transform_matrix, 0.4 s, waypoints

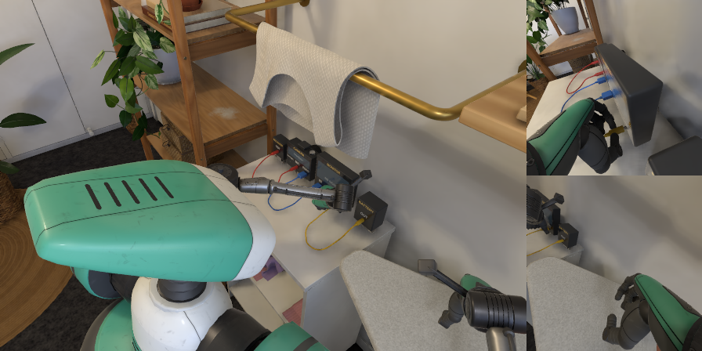R 432 -343 203, 0 15 -99, 100 0 0, 15, tips 17 25 106, 17 68 108, 7 43 74, -10 40 66, -21 39 59. L 678 62 36, 39 -10 -91, -23 -97 1, 1, tips 17 -35 106, 19 -57 108, 6 -45 63, -11 -43 56, -22 -42 51. Base. Camera -75 -316 868, 56 51 -65, 66 -75 -2
right matrix: 0.004 1.000 0.001 0.432 0.989 -0.004 0.147 -0.343 0.147 0.000 -0.989 0.203; gripper: 0.015; thumb: 0.017 0.025 0.106; index: 0.017 0.068 0.108; middle: 0.007 0.043 0.074; ring: -0.010 0.040 0.066; little: -0.021 0.039 0.059
left matrix: 0.891 -0.228 0.392 0.678 -0.205 -0.974 -0.100 0.062 0.405 0.009 -0.914 0.036; gripper: 0.001; thumb: 0.017 -0.035 0.106; index: 0.019 -0.057 0.108; middle: 0.006 -0.045 0.063; ring: -0.011 -0.043 0.056; little: -0.022 -0.042 0.051
base: 0.000 0.000 0.000

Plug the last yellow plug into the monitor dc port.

right matrix: 0.004 1.000 0.000 0.432 0.989 -0.004 0.147 -0.343 0.147 0.000 -0.989 0.203; middle: 0.007 0.044 0.074; ring: -0.010 0.040 0.067; little: -0.021 0.039 0.060
left matrix: 0.891 -0.230 0.392 0.680 -0.207 -0.973 -0.100 0.061 0.405 0.008 -0.914 0.036; gripper: 0.000; thumb: 0.020 -0.049 0.098; index: 0.021 -0.043 0.099; ring: -0.011 -0.042 0.056; little: -0.021 -0.042 0.051
